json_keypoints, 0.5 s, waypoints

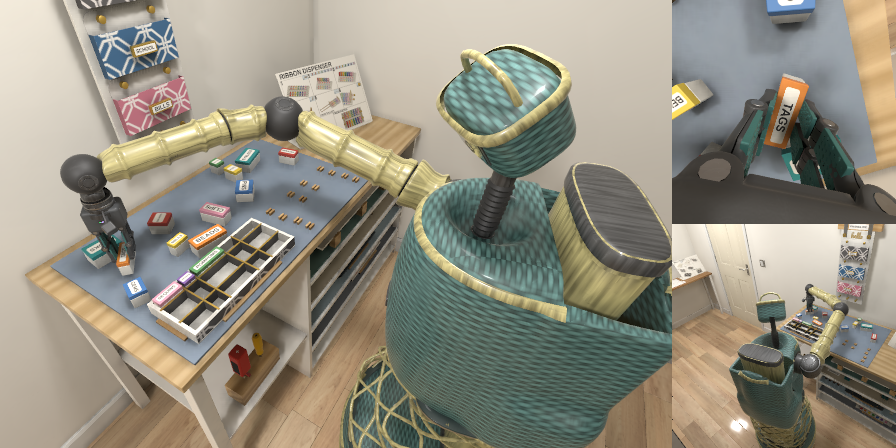R 888 64 75, -1 0 -100, 83 55 0, 27. Base. Camera 195 574 768, 18 -73 -66, -96 -27 3
{"arm": {"points": [888.4, 63.5, 195.2, 867.8, 50.8, 75.2, 907.3, 77.0, 75.1]}, "base": [0.0, 0.0, 0.000]}

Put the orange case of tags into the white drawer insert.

{"arm": {"points": [850.1, 34.6, 251.5, 830.9, 26.1, 131.6, 868.5, 44.1, 131.5]}}
